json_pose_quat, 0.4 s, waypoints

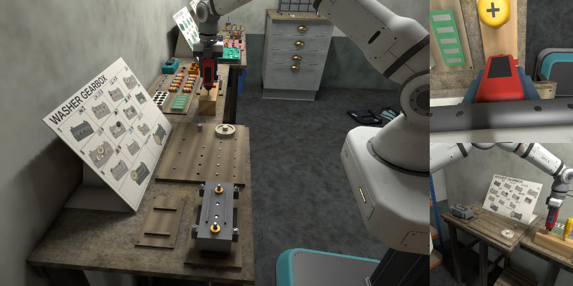R 622 -418 146, 0 0 -100, -99 -10 0, 42. Base. Camera 429 581 517, 13 -81 -57, -99 -17 1
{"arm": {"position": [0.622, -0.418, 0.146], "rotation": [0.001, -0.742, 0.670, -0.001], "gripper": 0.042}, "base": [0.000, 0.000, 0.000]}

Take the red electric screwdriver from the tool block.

{"arm": {"position": [0.623, -0.418, 0.180], "gripper": 0.032}}
